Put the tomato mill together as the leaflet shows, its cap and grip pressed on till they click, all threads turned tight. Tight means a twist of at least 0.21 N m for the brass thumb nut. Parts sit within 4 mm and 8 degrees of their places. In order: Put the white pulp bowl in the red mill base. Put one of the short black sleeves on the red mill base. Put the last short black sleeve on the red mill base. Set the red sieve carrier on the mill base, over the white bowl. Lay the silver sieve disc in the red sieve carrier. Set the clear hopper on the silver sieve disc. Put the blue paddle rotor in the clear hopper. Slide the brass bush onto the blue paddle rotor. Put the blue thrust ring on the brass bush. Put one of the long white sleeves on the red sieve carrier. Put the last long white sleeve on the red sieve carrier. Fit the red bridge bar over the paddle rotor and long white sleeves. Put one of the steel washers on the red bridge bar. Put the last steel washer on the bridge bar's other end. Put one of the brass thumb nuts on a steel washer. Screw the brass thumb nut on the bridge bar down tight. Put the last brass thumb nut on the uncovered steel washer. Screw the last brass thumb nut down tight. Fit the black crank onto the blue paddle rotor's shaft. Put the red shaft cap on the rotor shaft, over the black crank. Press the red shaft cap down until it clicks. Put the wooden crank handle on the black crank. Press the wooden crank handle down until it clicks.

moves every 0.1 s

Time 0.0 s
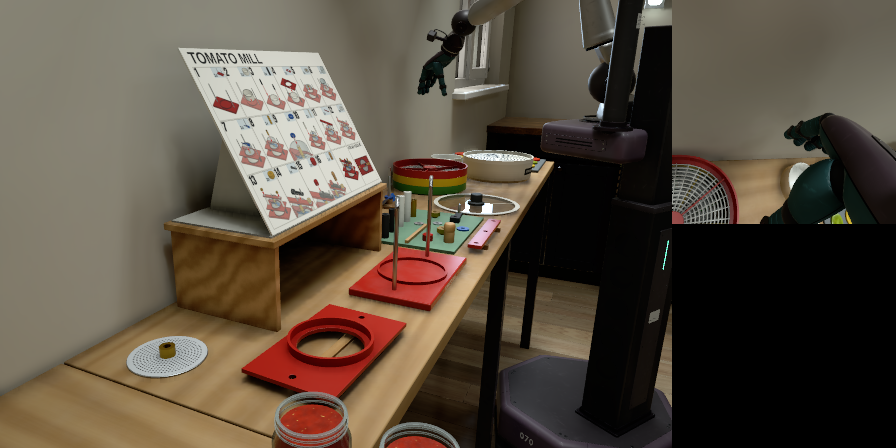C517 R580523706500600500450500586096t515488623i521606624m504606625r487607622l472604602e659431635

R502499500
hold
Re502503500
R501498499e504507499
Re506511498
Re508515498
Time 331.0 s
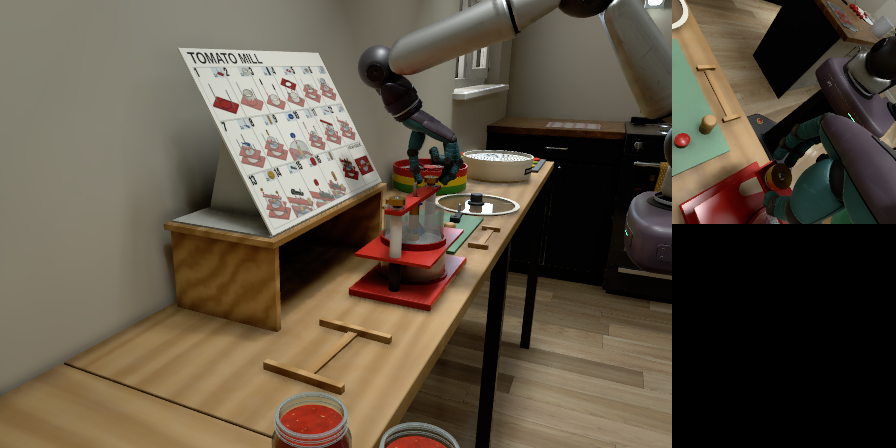C517 R547554509500600500598500520034t515522624i524572626m506571625r490540565l479539559e598470472

R501498501500431499500
R501499501500430500500
R501498501500431500500
R501499500500431500500
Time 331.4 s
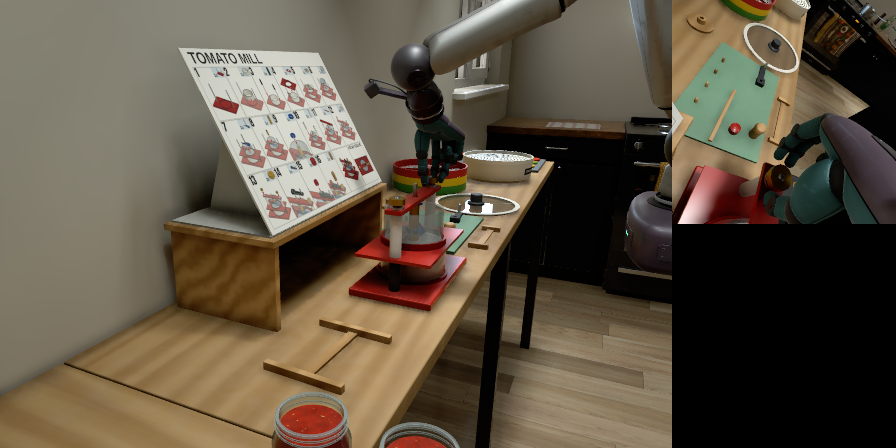C517 R547554509500600500553500585034t515522624i524572626m506571625r490540566l479539560e611460469

R500499500500431500500
R500499499500430500500
R501499499500430501500
R502499499500432501500
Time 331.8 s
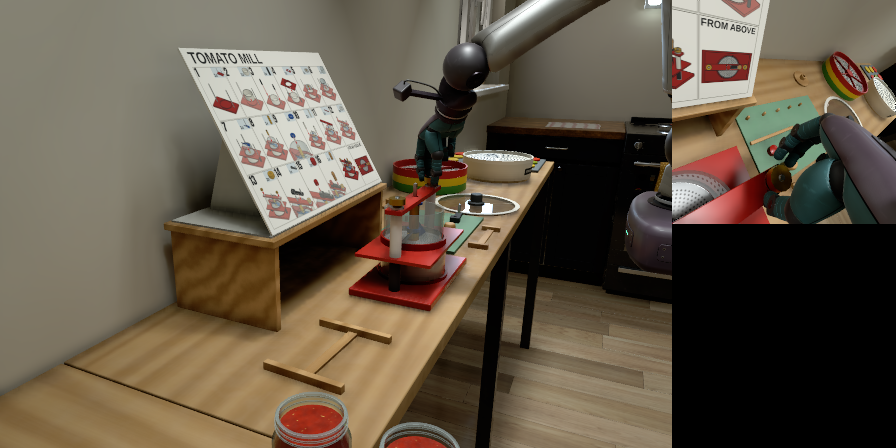C517 R546554509501600499474501597034t515522624i524572626m506571625r490540566l479539560e628452472

R502499499500441501500
R502499499500452501500
R502499500500460501500
R502499501500464501500
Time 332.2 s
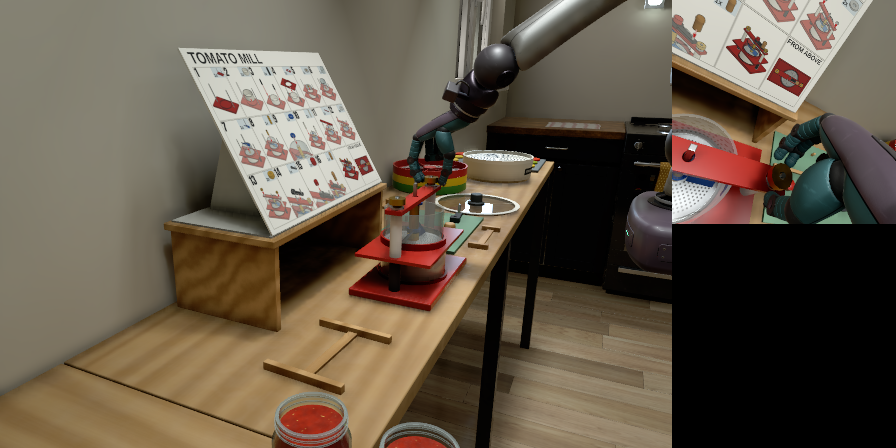C517 R547554508501600500423501563034t515522624i524572626m506571625r490540566l479539560e638449478

R501498502500467501500
R501498502500470501500
R501499501500471501500
R501499501500472501500
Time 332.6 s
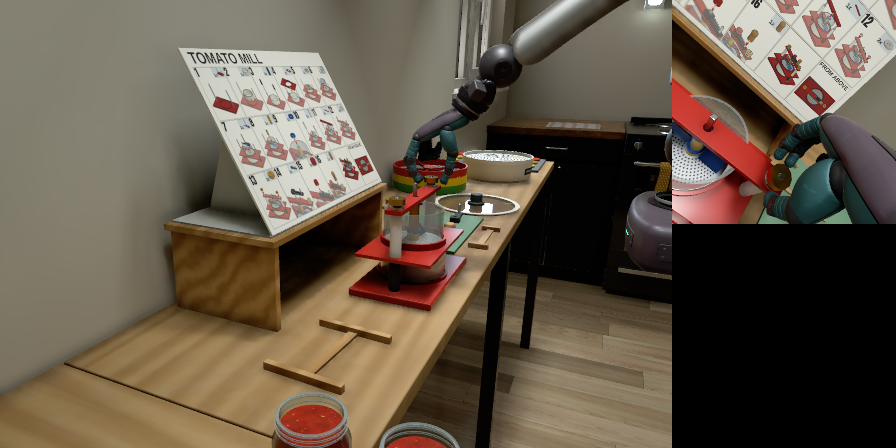C517 R547554508501600500405501531034t515522624i524572626m506571625r490540566l479539560e641448486

R501499501500471500500
R501499501500467500500
R501499500500463500500e504509545
R501499500499460501500
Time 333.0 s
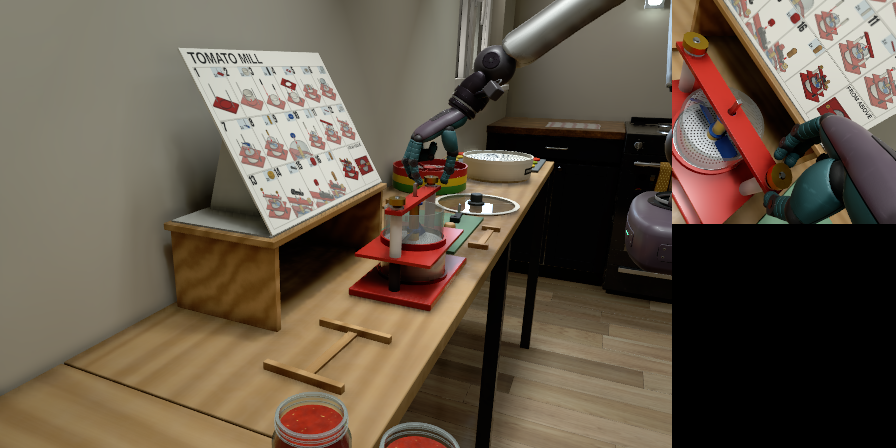C517 R547554508502600501400502494034t515522624i524572626m506571625r490540566l479539560e643450498

R501498500499453501500
R501498500499443501500
R501498501499436501500
R501499501499432501500
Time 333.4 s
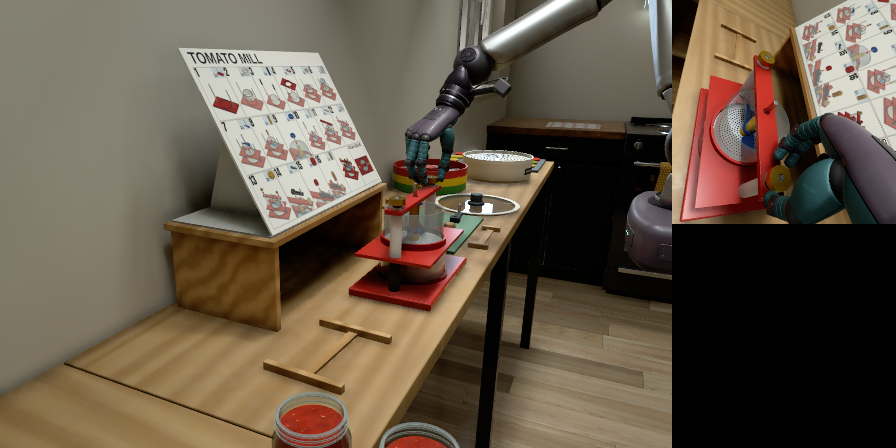C517 R546554508500600500422501437034t515522624i524572626m506571625r490540566l479539560e641458519

R502500501500431500500e462542547
R502501500500431500500
R502501500501431499500
R502501500501431499500
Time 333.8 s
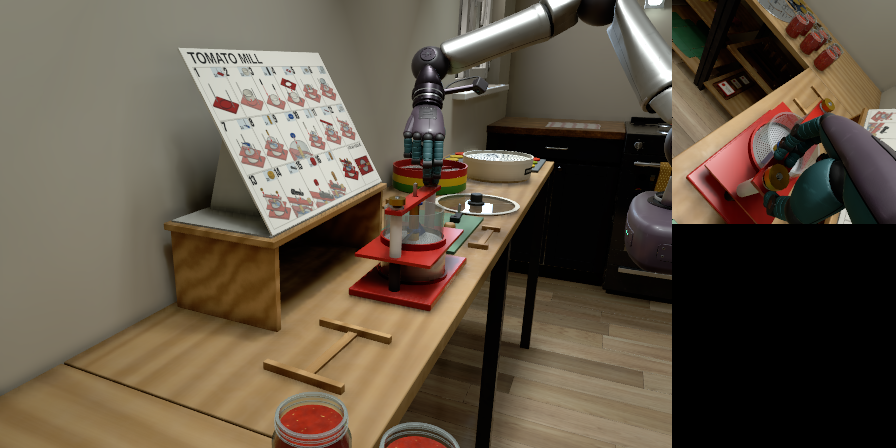C517 R547553508499600500492500400034t515522624i524572626m506571625r490540566l479539560e628472533

R502501500501431499500
R502501500501431499500
R501501500501431499500
R501500500501432499500
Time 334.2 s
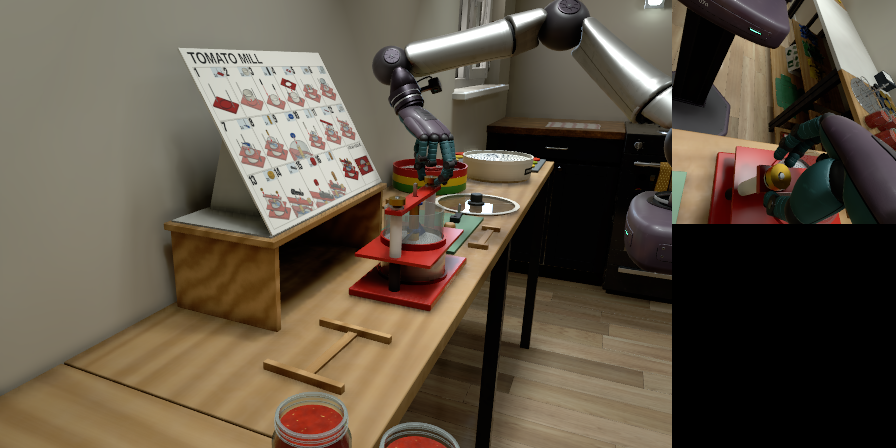C517 R547554509499600499567500426034t515522624i524572626m506571625r490540566l479539560e612483533

R501500500501447499500
R501499499501469499500
hold
R501500500
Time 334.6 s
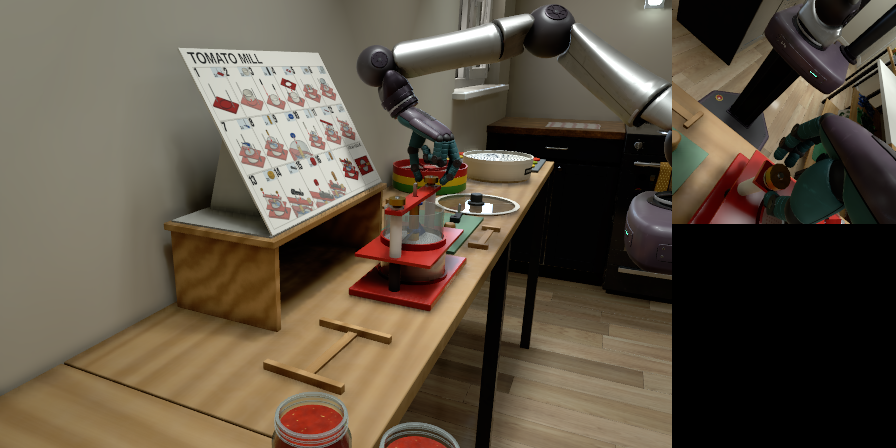C517 R547554508500600499593500464034t515522624i524572626m506571625r490540566l479539560e605486529

hold
R501500500501500500500
Rt500505500i500494500m500495500
hold
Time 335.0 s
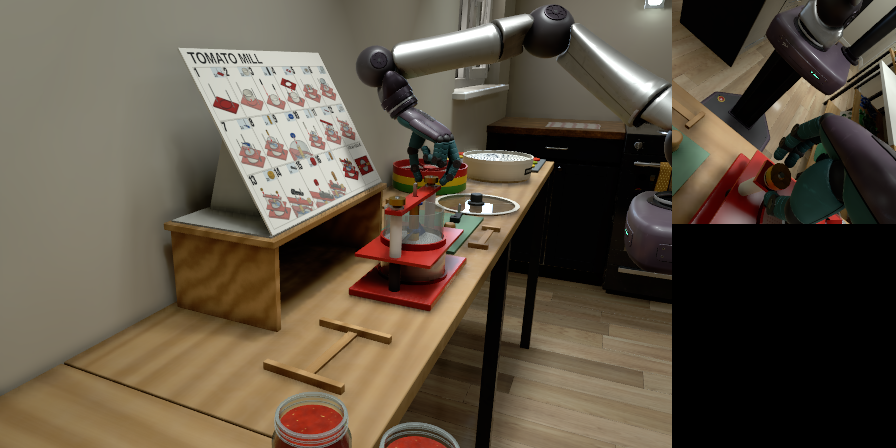C517 R547554508500600500594500465032t515523624i524570626m506570626r490540566l479539560e604486528

Ri500494500m500494500
Rt500504500i500494500m500494500
Rt500499500i500494500m500495500
Ri500499500
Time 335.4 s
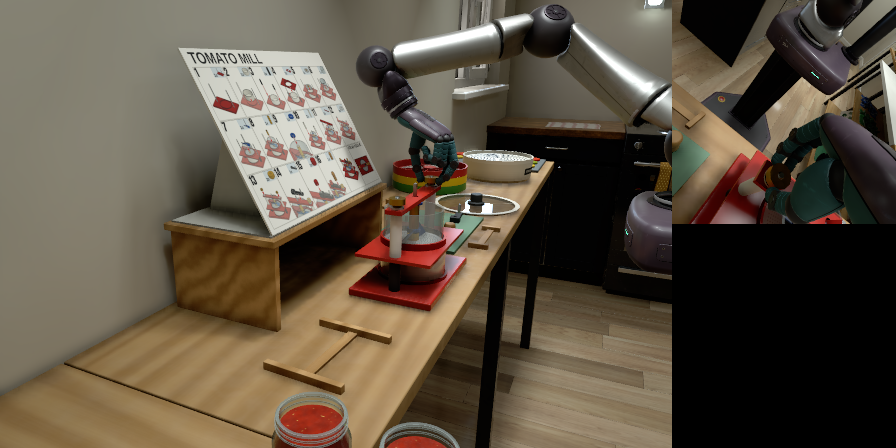C517 R547554508500600500594500465023t515526625i524563626m506564626r490540566l479539560e604486528

Rt501510498i499495498m500496498l500500499
Rt502523493i498489496m499490495r500500497l500500497
Rt503533487i497483493m499485492l501500497
Rt503532487m499484492r500500497
R502499500500506500500t504532487i497482493r500500497l501501498
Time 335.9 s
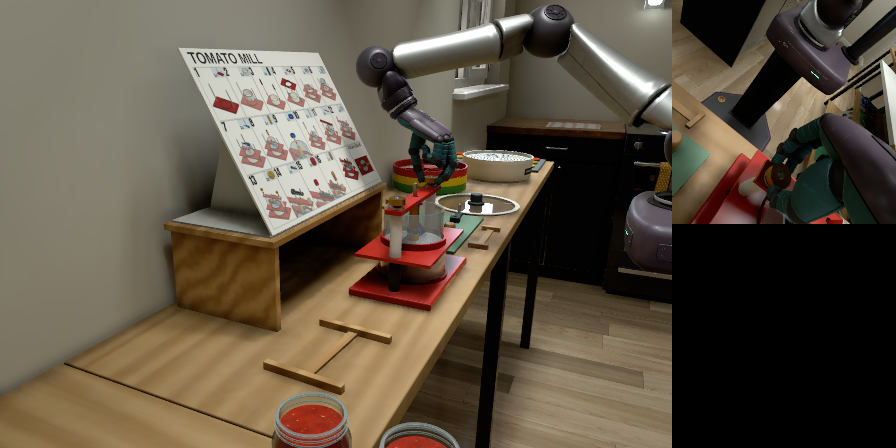C517 R547554508500600500594500465018t514529624i524563625m506562625r490540563l479539557e604486528

R502499500500525500500t504527490i498485495m500486494l501501498
R502499500500545500500t504522493i498487496m500489496r500500497l500500498
R501499500500558500500r500500497l500500498
R501499500500563500500t504525491i498486495m499488495l500500498
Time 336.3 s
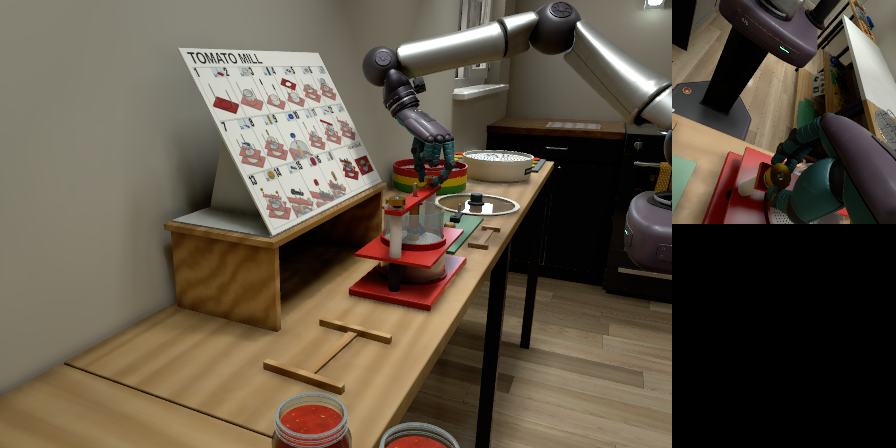C517 R547554508500600501572500430019t514528624i524562625m506562625r490540559l479540554e610483531

R501499500500565501500t504529489i498484494m499486493r500501497l500501498
R501499500500565501500t504532487i497483494m499485493l500501498
R501499500500565501500
R501499500499565501500t505532487r499501499l500501499
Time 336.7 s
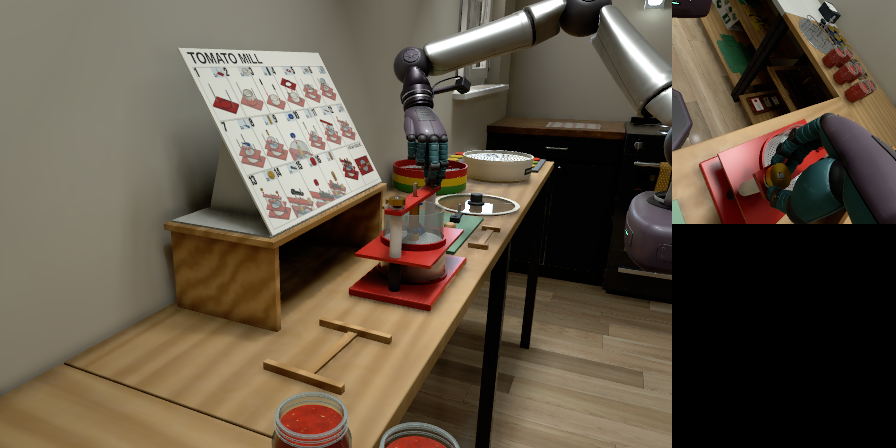C517 R547554508501600501504501400018t514529624i524562625m506561625r490541557l478541552e625474533

R501499500500565501500i497483493
R501499500500565501500
R501499500500565501500r500502499
R501500500500565501500
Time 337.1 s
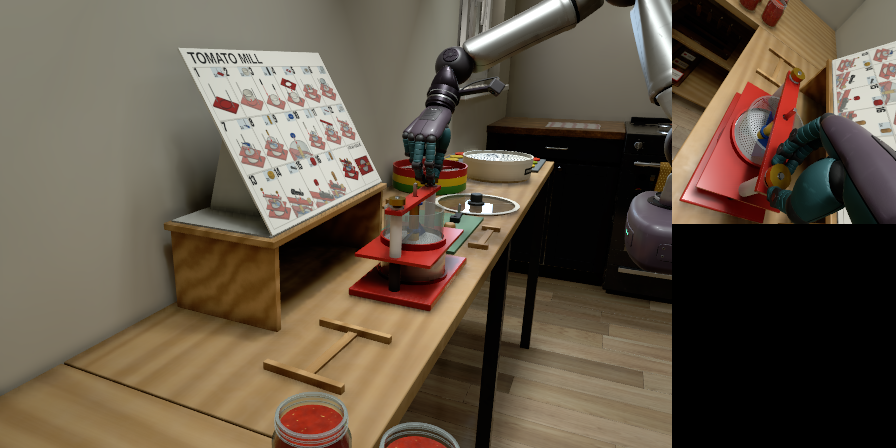C517 R547554508501600500433501425018t514528624i523562625m505561625r490542556l478542551e639461522

R501500500501565501500
R501500500501561500500
R501500500501550501500
R501500500501538501500
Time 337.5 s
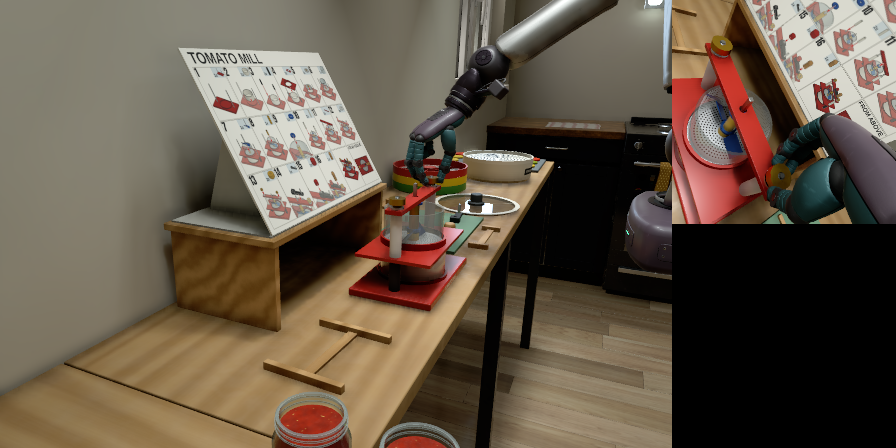C517 R547554508501600500401501488018t514528624i523562625m505561625r490543556l478542551e643451501

R501499500501530501500
R501500500501527500500
R501500500500526500500
R501500500500526500500t505530488i498484494m500488494
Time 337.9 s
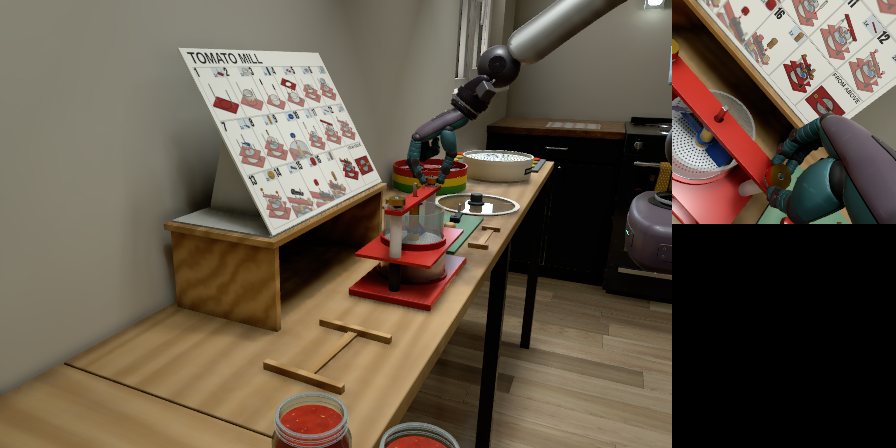C517 R547554508501600500402501522018t514529624i523562625m505561625r490543556l478542551e642448488

R501499500500526501500t505533487i498483494m500486494
R501500500501528500500
R501500500501532500500
R501500500501536500500t506532486m500485493e488503479
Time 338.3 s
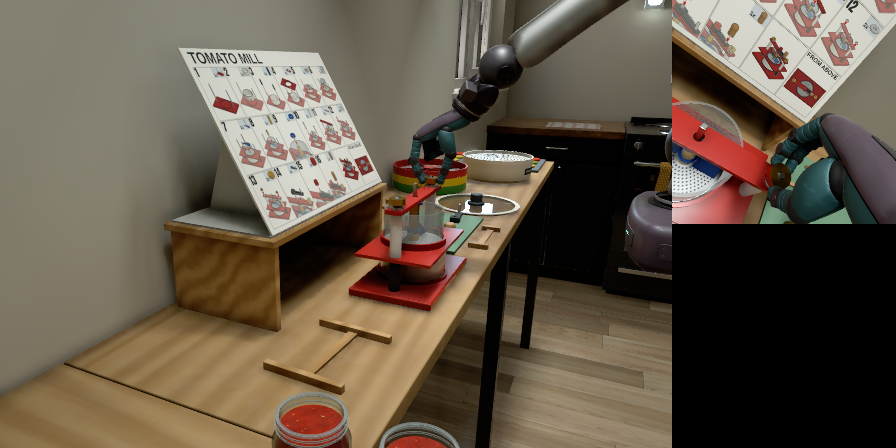C517 R547554509500600499415501552018t514529624i525562625m506562625r490543556l478542551e639448478

R501499500501538500500
R501499501501539500500
R500499500501540500500
R500499500501540500500
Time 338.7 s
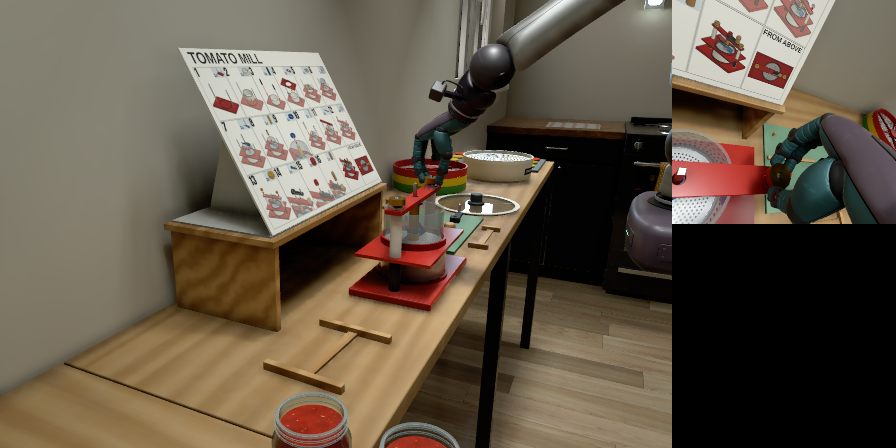C517 R547554509500600500446500584018t513529624i525562625m507562625r490543556l478542551e634450473

R500499500501540500500
R501499500501540499500t508533487
R501499500501540499500
R501499500500540499500
